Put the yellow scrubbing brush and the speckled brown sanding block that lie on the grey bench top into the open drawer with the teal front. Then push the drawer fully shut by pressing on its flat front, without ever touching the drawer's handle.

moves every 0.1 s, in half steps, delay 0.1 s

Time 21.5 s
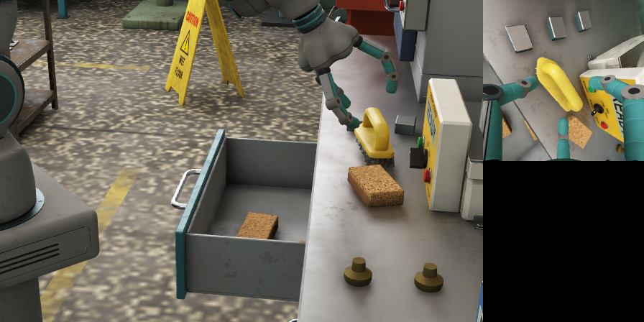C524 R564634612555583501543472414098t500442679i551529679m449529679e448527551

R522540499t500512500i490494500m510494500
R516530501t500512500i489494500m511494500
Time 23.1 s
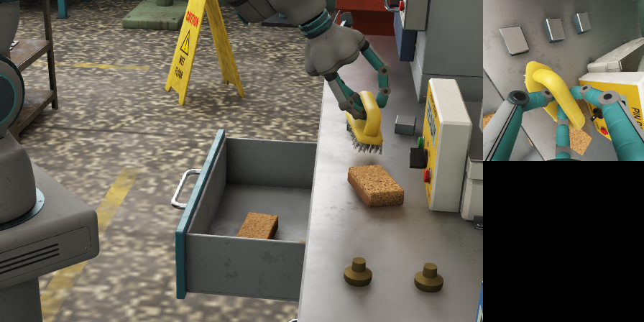C524 R567634613556583502544472414020t500482678i519512679m483508678e450529552

R497496501499500502500t500503499i492495496m505499498
Rt500503499i492494496m505499498
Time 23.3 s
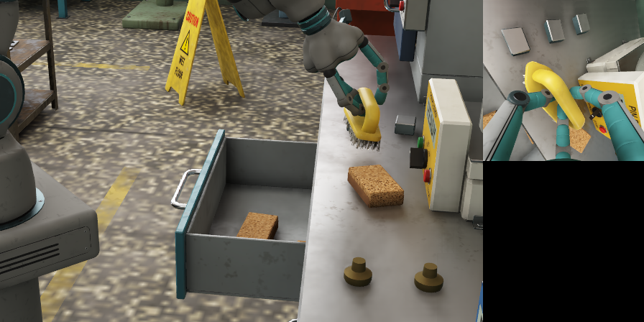C524 R566633613556583502544472415019t500482678i519511679m484508677e449528551

R500498500t500504498
R497498501i493494496m504500499
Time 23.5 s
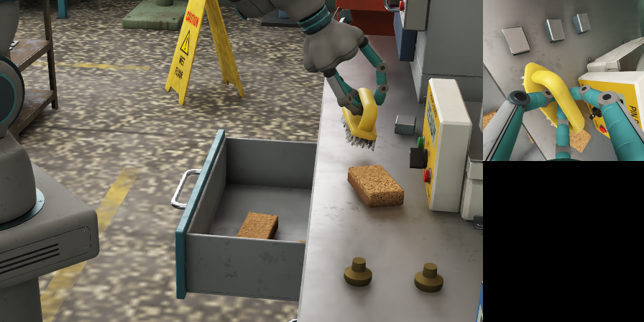C524 R566633613556583502544472415016t500483678i518511679m486507677e450528552

R488490504
R473484509500498500500i492495496
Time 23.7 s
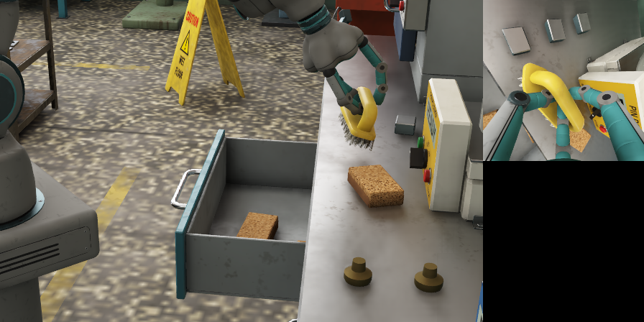C524 R565633613556583502544472415015t500484677i517510678m486507677e449528552

R444484517500492500500
R420490523500484500500t500502500m503501499
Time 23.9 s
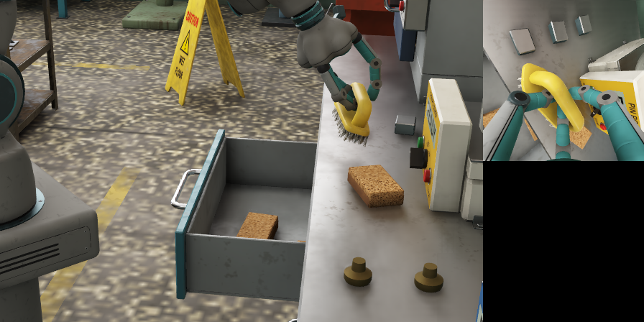C524 R562631614556583503545472415014t500484677i517510678m486507677e448526551

R405494528500480500500i493495496
R399500529500478500500
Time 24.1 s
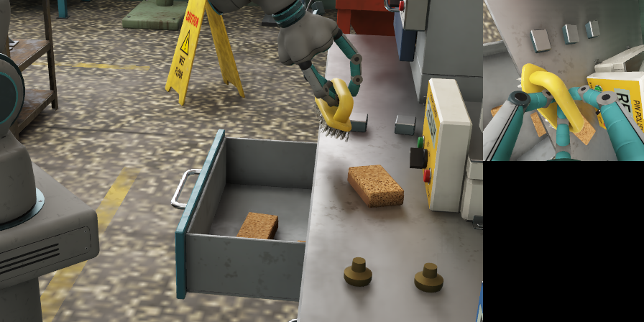C524 R552630617556583506551472419014t500485677i517510678m486507677e442523549

R399510534499476502500i493494496m504501499
R405526535499476502500m503501499
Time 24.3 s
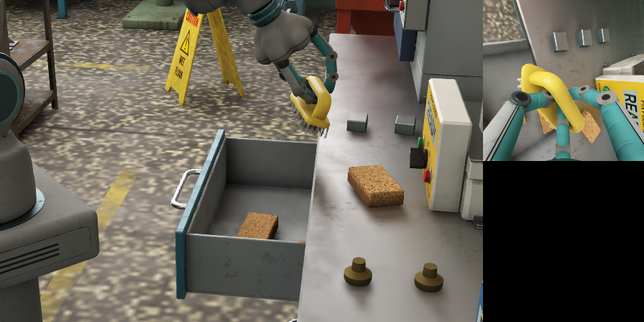C524 R540630621555582511558472423014t500485677i517510678m487507676e437520545

R422552534501476503500i494495497m502502500
R444576533501476503500t500501500i494496497m501502500
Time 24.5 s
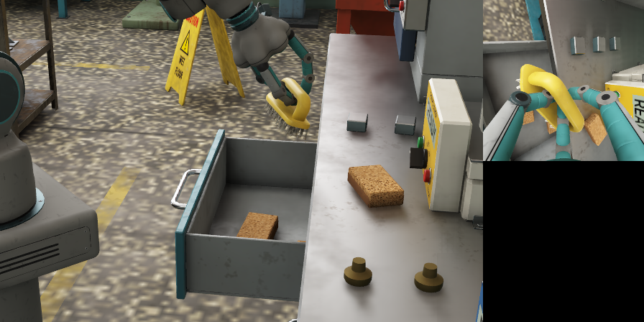C524 R530634625554583516564471429013t500485677i517509678m487506676e432519544

R469592530500476500500i495497498m501502501
R490602527502476501500t500499501i497499499m500502501e531544526
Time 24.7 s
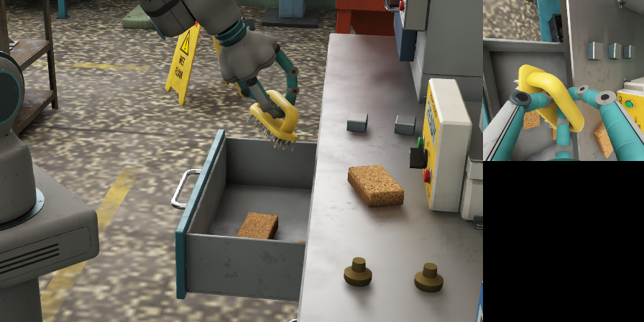C524 R525643629552583520570471435012t500485677i516508678m487507677e432521545

R506606520502476501500t500498501i498499499m499502501e539556524
R517606518502478501500i498500499
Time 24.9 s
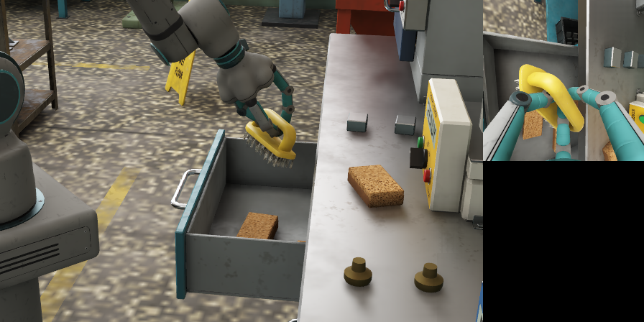C524 R525657632550583525577471443014t500484678i516509678m486507678e437529550

R523606517502486501500i499500499
R525600513m499502501
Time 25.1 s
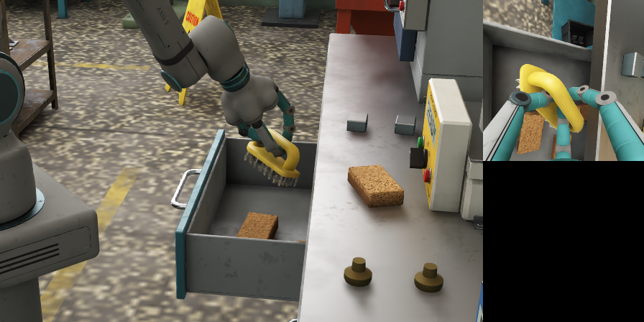C524 R527666634548583528580472447015t500483678i516509678m485508678e439533551

R523584512i501500500
R520566510e513574506
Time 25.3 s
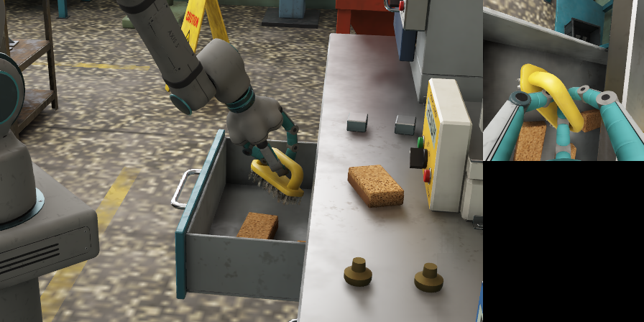C524 R529677635547583528581472448016t500483678i516509678m485508678e443543553

R515544507t500499500e503556499
R510526504i499500500
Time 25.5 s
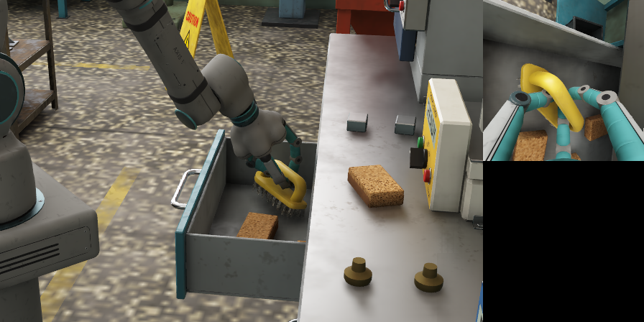C524 R530684636547583529581472448017t500483679i517509678m484509679e445550555

hold
R503502499
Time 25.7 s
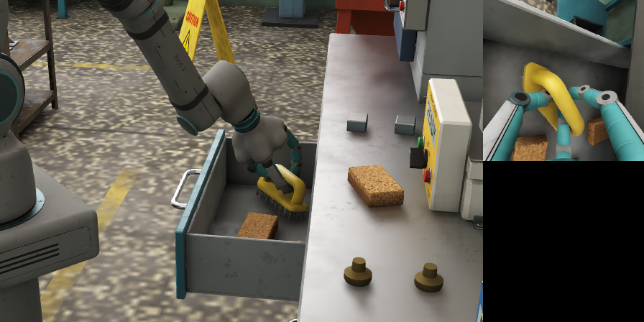C524 R531686637547583529581472448017t500482679i517509678m485509679e445554555

R503500499t500499500m499500500
hold
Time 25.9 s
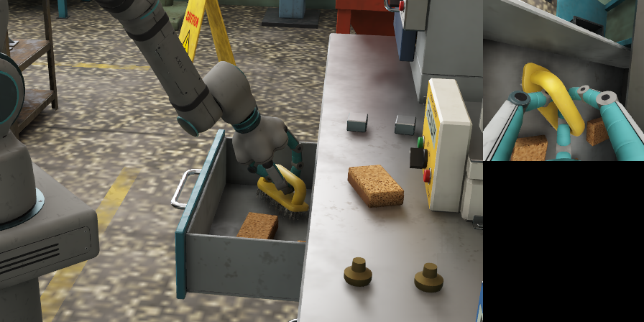C524 R531686637548583529581472448017t500482679i516509678m485509679e445555555

hold
hold
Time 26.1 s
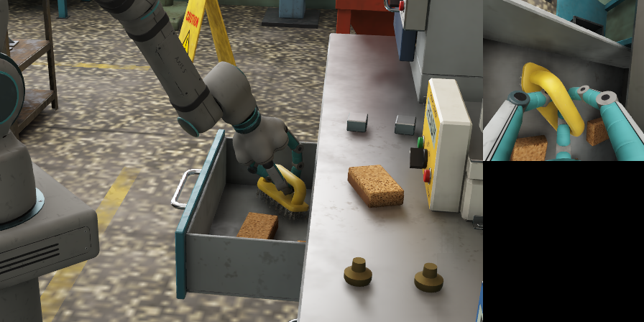C524 R531686637548583529581472448018t500481679i516509678m484509679e445555555

hold
R498500499t500497500i503502500m497502500
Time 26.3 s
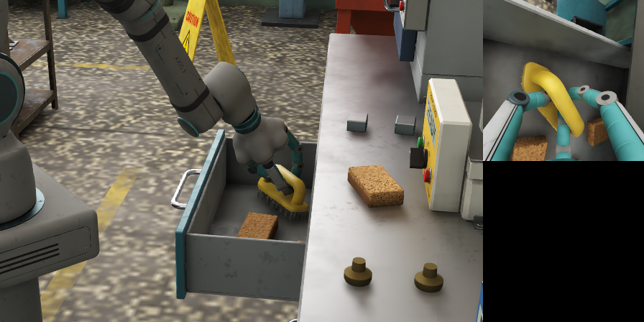C524 R532686637548583529581472448018t500481679i516509678m484509679e445555555

R495500497t500485500i513507500m487508500
R492498495t500476500i521512500m479513500
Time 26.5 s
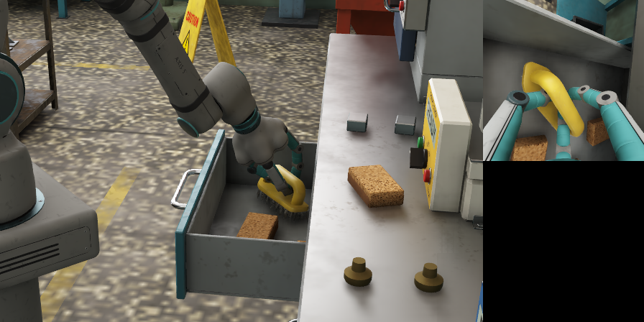C524 R531686636548583529581472448021t500479679i517510678m482510678e445555555

R488494493t500479500i518510501e485500490
R485480490t500484500m488507500e478490486
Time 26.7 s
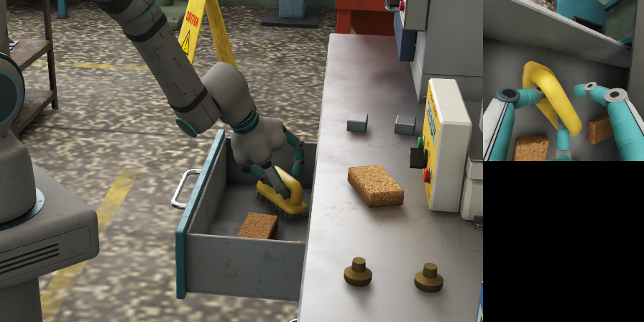C524 R530686636548583529580472448052t500464678i530518678m469518679e444555554

R483460489t500493500e476470482
R481432488t500499500i502501500m498501500
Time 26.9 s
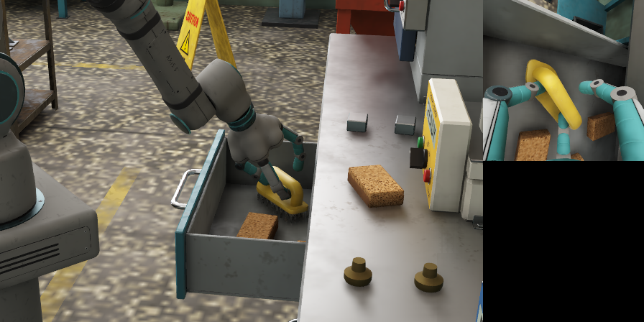C524 R528682635548583529581472448068t500454679i536521679m462522679e442554552

R481410488t500501500i500500499m501500500
R483400489497500501500t500504499i495497498m506497498
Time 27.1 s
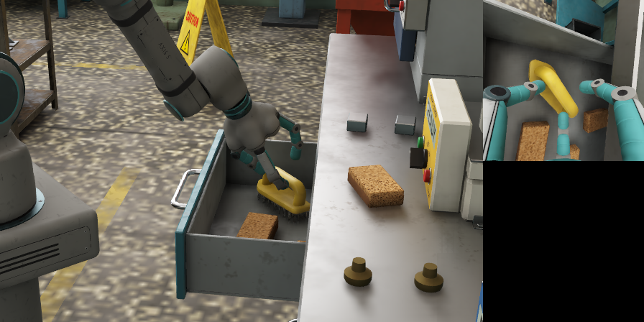C524 R526674634548583530581472448070t500454679i537521679m461522679e439549550

R483400489494500501500t500506499i492496498m509495498
R488406493486498503500t500501500i500500501m501500500
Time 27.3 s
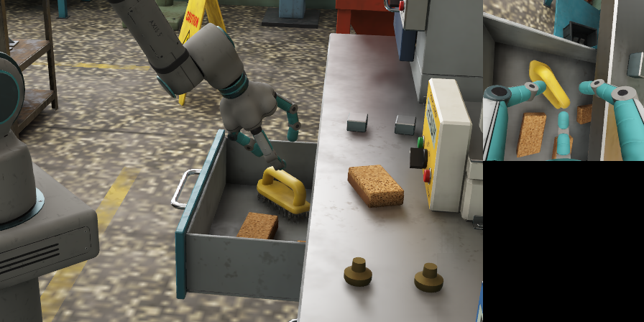C524 R525663632548583529581472448064t500456678i535520678m464521678e436540547

R490414494480496506500t500499501i505503502m496502502e488432511
R492416490474494507500
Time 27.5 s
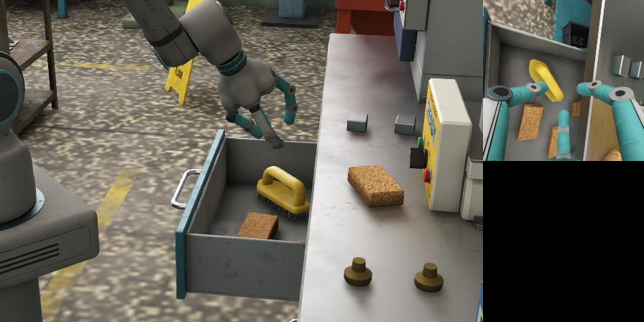C524 R524653632547584526582470451060t500458678i533519678m467520678e434531547

R498408485470492507500
R508404476466492509500
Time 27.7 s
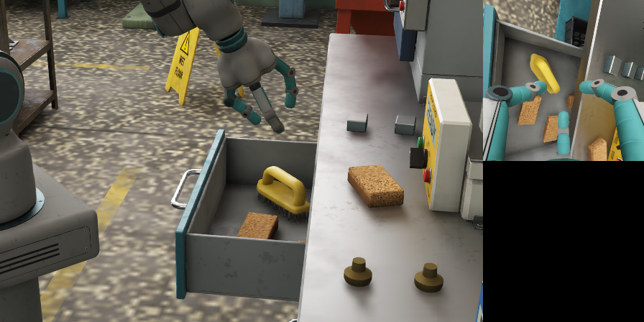C524 R523644630544587519584467456067t500456679i537522679m463521679e433525547

R520406468463492510500
R535414458464490508500
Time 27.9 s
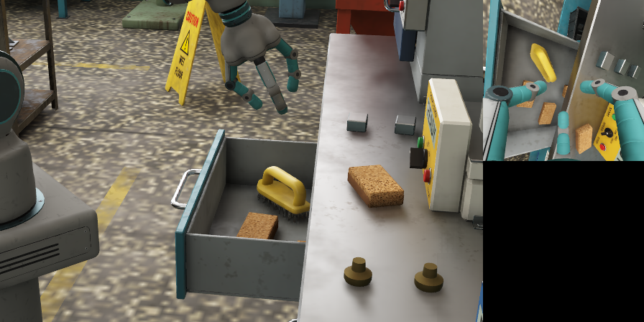C524 R524633627541590510586465463068t500456679i538522679m462521679e432521547

R549426448464490508500
R560440441464492508500
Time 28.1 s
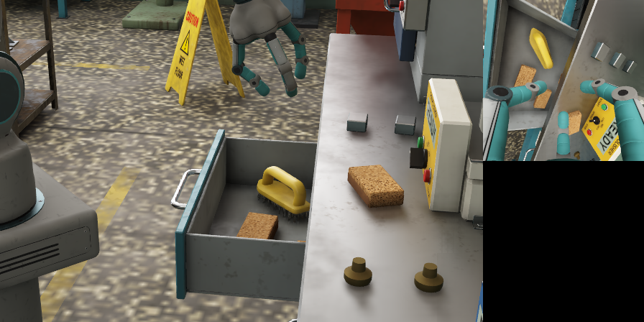C524 R528624621539592500588463472068t500456679i538522679m462522679e433519547

R568454436464492508500
R575466433464492508500
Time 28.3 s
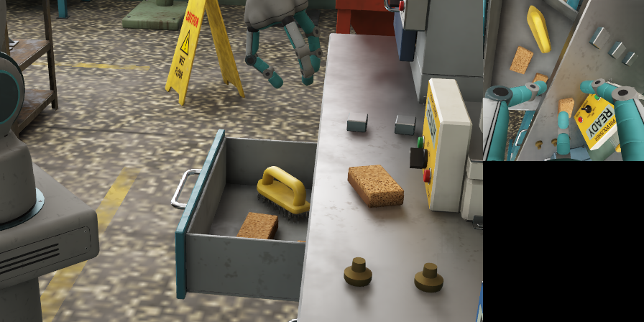C524 R535618614536593490590462480068t500456679i538522679m462522679e436520548

R576478432465492507500
R577494430465490507500
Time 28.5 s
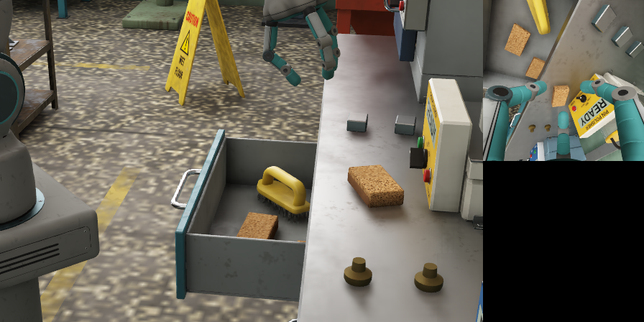C524 R543615607534592479592463488068t500456679i538522679m462522679e441522550

R574510431465490507500
R565534434465492507500
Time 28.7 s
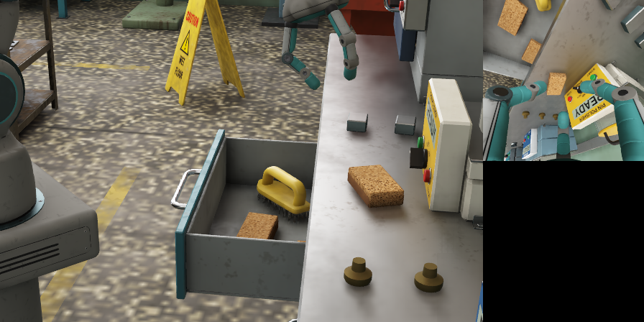C524 R551615599532590469594465496068t500456679i538522679m462522679e446525553

R552562443466492505500
R538582455470492503500
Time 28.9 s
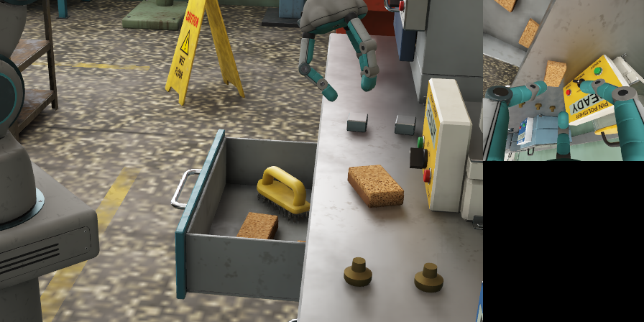C524 R558619592531586459595468503068t500456679i538522679m462522679e452530556

R520590468479494503500
R508580479487496501500
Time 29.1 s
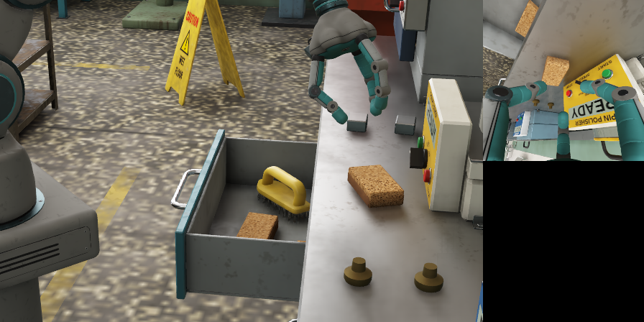C524 R561628587531582452595470509068t500456679i538522679m462522679e457535559

R503560488
R501534494
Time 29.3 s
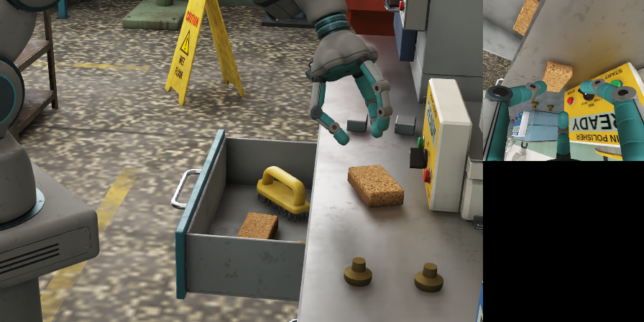C524 R562637585531580449595471511068t500456679i538522679m462522679e459540561

R500516496
hold
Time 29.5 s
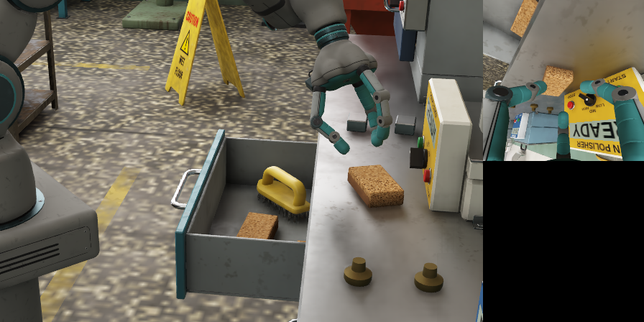C524 R562640584531580449595471511068t500456679i538522679m462522679e460541561

hold
hold
hold
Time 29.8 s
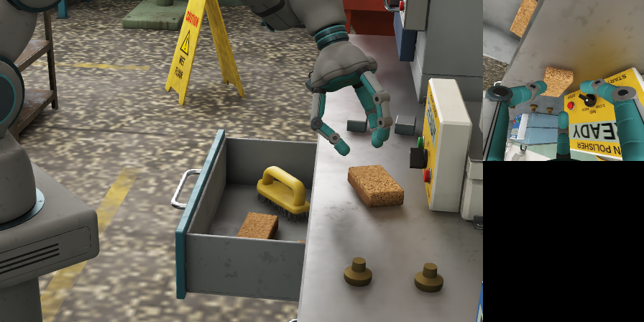C524 R562640584531580449595470511068t500456679i538522679m462522679e460541561

R503508488t500490500i509505500m491506500
R506520471t500484500i514508500m486509500
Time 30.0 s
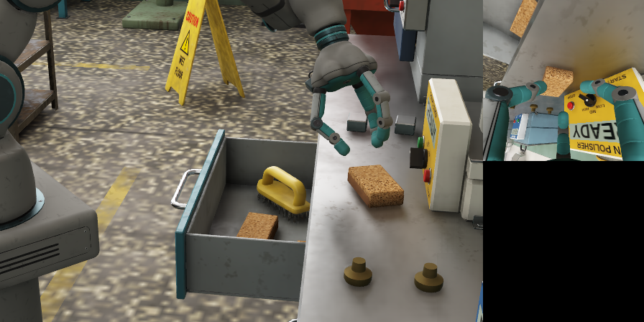C524 R562640584531580449595470512069t500456679i538522679m462522679e460541561

R508532453
R511538445
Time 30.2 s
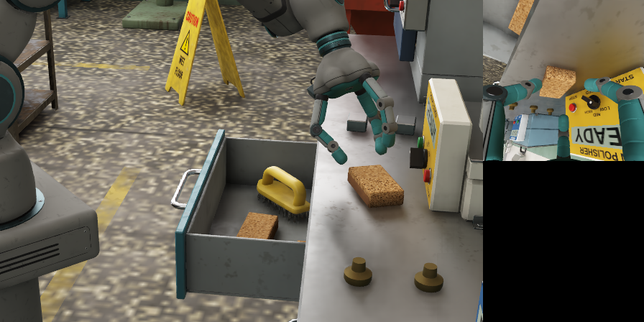C524 R563643580531580449595470511091t500444679i547528679m453528679e461541560

R509532451
R507522467
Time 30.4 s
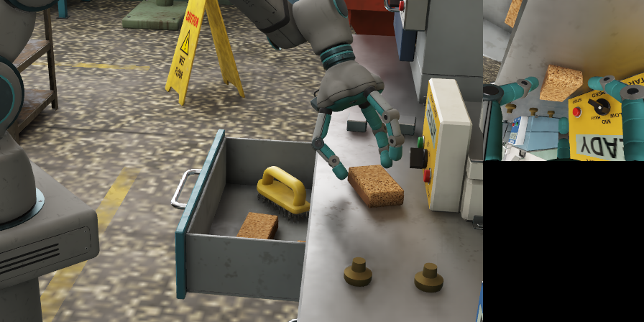C524 R564647574531580449595471511099t500441679i551530679m449530679e462541558

R503510483m499500500
R499504494
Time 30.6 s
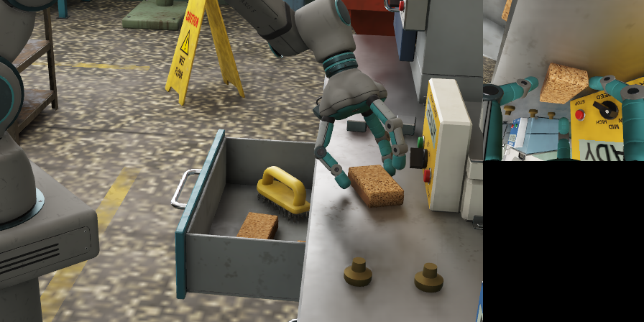C524 R565649571531580449595471511100t500440679i552530679m449530679e463541556

hold
hold
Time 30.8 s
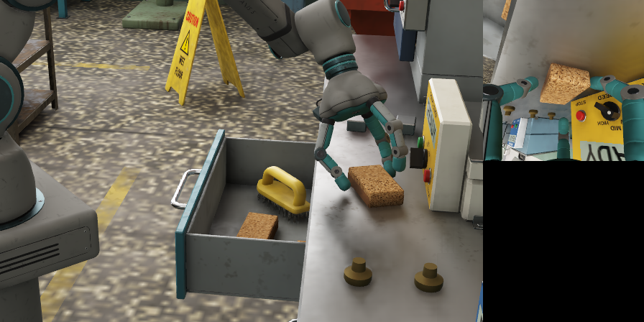C524 R565649571531580449595470511100t500440679i552530679m448530679e463541556

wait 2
Rt500512500i489494500m510494500
R501500498
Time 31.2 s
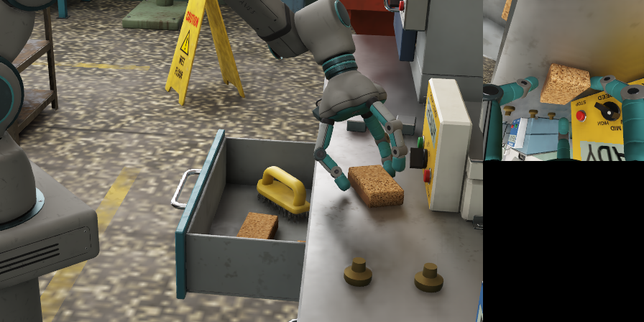C524 R565649571531580449595470511100t500441679i551530679m448530679e462541556

Rt500512500i489494500m511494500
R501502498t500512500i489493500m511493500
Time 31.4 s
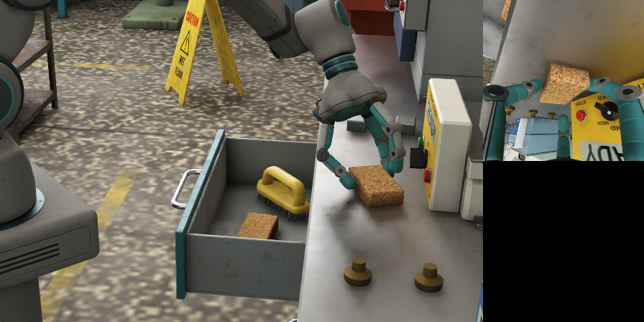C524 R565649571531580449595470511080t500451679i543525679m456525679e463541556

Rt500501500i498498499m502499499
Rt500503498i494495497m504498498
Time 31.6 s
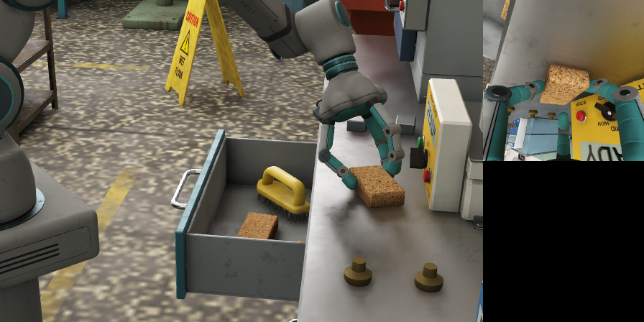C524 R565650570531580449595470511072t500454680i540525680m462522679e463541556

Rt500506497i490491495m506497497
R498498499t500509497i489491496m508495497
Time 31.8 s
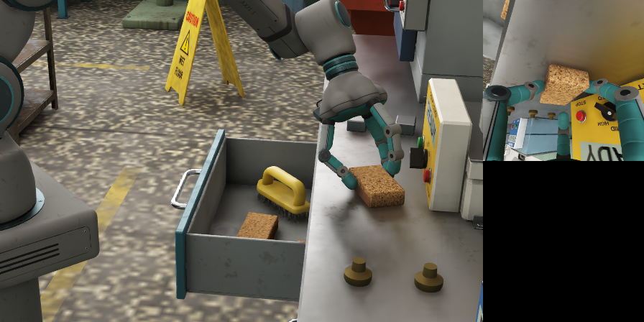C524 R565650570531580449595470511072t500453679i540524679m463522678e463541556

R498488499t500511498i489491497m508495498
R498478499i490490497
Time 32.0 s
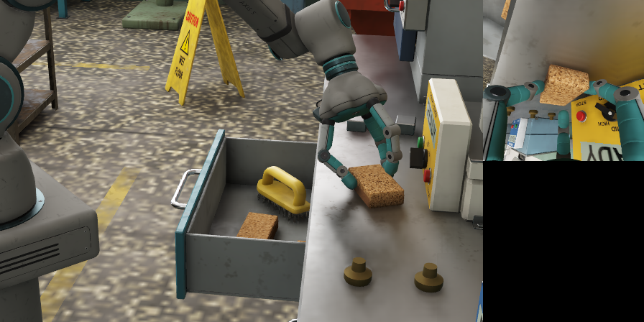C524 R565649570531580449595470511066t500453678i538525678m468518676e463541556

R494466501t500511497
R489460503t500510497i491488496
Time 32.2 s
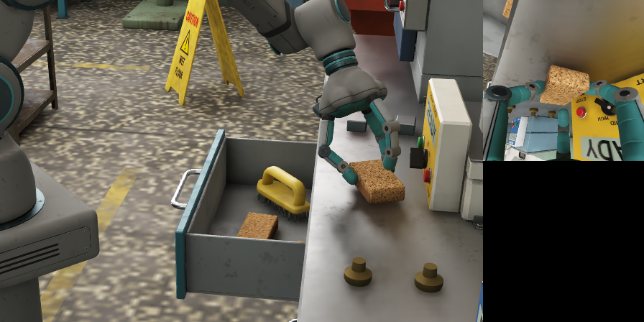C524 R565646570531580449595470511063t500455679i538525679m471516676e462540555

R486464503
R487476501
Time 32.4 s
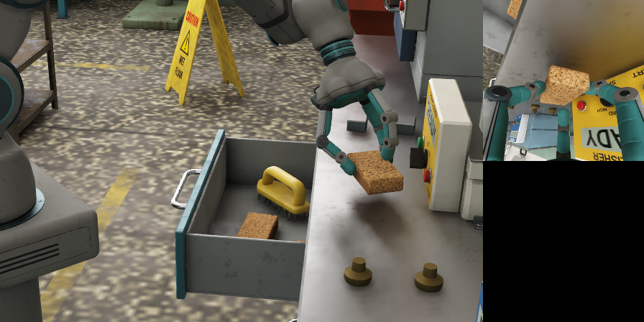C524 R563642571531580449595470512063t500455679i538525679m472516675e460537554

R494486501
R500494500
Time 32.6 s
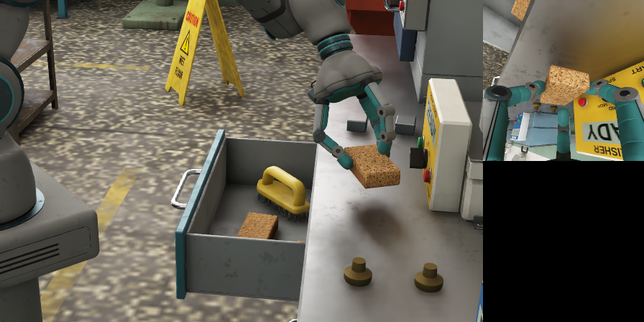C524 R562640571531580449595470512063t500455679i538525679m472516675e459536554

Ri492487496
hold
